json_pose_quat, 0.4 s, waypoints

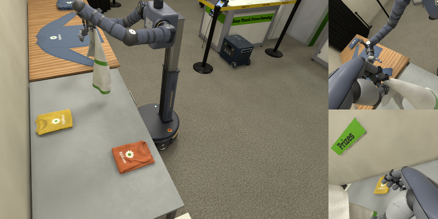R 542 -226 1181, -5 96 -26, 100 5 -2, 75, tips 15 2 125, 21 91 126, 4 92 125, -13 92 121, -27 90 109. L 540 74 1373, -3 -8 -100, 39 92 -9, 0, tips 17 -48 121, 26 -56 125, 4 -56 125, -12 -51 122, -28 -52 109. Base. Camera 718 1495 2026, -34 -63 -69, -91 40 8
{"right": {"position": [0.542, -0.226, 1.181], "rotation": [0.447, -0.552, -0.570, -0.413], "gripper": 0.075, "thumb": [0.015, 0.002, 0.125], "index": [0.021, 0.091, 0.126], "middle": [0.004, 0.092, 0.125], "ring": [-0.013, 0.092, 0.121], "little": [-0.027, 0.090, 0.109]}, "left": {"position": [0.540, 0.074, 1.373], "rotation": [0.007, -0.199, -0.979, 0.042], "gripper": 0.000, "thumb": [0.017, -0.048, 0.121], "index": [0.026, -0.056, 0.125], "middle": [0.004, -0.056, 0.125], "ring": [-0.012, -0.051, 0.122], "little": [-0.028, -0.052, 0.109]}, "base": [0.000, 0.000, 0.000]}

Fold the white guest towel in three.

{"right": {"position": [0.539, -0.223, 1.182], "rotation": [0.432, -0.568, -0.561, -0.419], "middle": [0.004, 0.091, 0.125], "little": [-0.027, 0.093, 0.107]}, "left": {"position": [0.545, 0.073, 1.370], "rotation": [0.004, -0.088, -0.995, 0.046], "thumb": [0.019, -0.070, 0.109], "index": [0.020, -0.038, 0.117], "middle": [0.004, -0.048, 0.121]}, "base": [0.000, 0.000, 0.001]}
